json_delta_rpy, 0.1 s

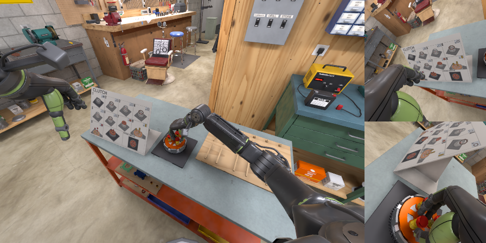R 563 -100 114, 0 -1 -100, 67 74 -1, 22, tips 17 28 124, 25 65 126, 6 66 125, -10 43 56, -22 42 51. L 424 193 426, 0 0 -100, -100 0 0, 96, tips 15 12 123, 21 -106 124, 4 -106 125, -13 -107 122, -28 -104 102. Base. Camera 105 -18 657, 72 -17 -67, -22 -97 0

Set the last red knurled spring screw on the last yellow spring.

{"right": {"position": {"x": 0.1, "y": -0.1, "z": -0.3}, "rotation": {"roll": 0.0, "pitch": 0.0, "yaw": 11.1}, "grip": 0.24, "index": {"index_x": -1.0, "index_y": 0.1, "index_z": 0.0}}}
